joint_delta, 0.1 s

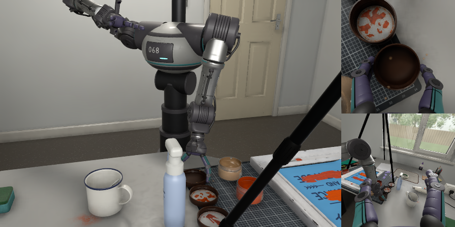R joints 141 45 58 137 -12 20 30, 301 14 1150, 48 88 -7, 86 -45 24, 83, tips 0 -50 96, 8 49 97, -8 49 97. L joints 111 22 3 106 19 23 62, 357 265 767, 41 10 -91, 24 -97 0, 71, tips 0 40 97, 8 -42 98, -8 -42 98. Torso joints 302. Camera 997 579 1219, -80 -48 -36, -52 86 0

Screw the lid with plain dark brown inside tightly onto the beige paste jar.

L500500500500500500500497t500498499i500504499m500504499
